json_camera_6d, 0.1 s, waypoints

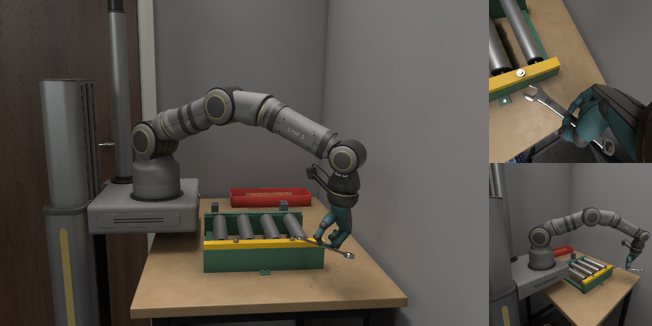R 171 189 872, -58 81 0, 70 50 51, 3, tips 14 26 91, 16 46 91, 5 38 53. Base. Camera 465, 1 -98 -21
{"arm": {"position": [0.171, 0.189, 0.872], "rotation": [-0.416, -0.300, 0.858, 0.701, 0.496, 0.513], "gripper": 0.003, "thumb": [0.014, 0.026, 0.091], "index": [0.016, 0.046, 0.091], "middle": [0.005, 0.038, 0.053]}, "base": [0.000, 0.000, 0.000]}

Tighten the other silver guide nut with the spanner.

{"arm": {"position": [0.173, 0.190, 0.872], "rotation": [-0.415, -0.300, 0.859, 0.701, 0.496, 0.512], "gripper": 0.000, "thumb": [0.015, 0.030, 0.089], "index": [0.016, 0.043, 0.089], "middle": [0.005, 0.037, 0.054]}, "base": [-0.023, 0.006, 0.000]}
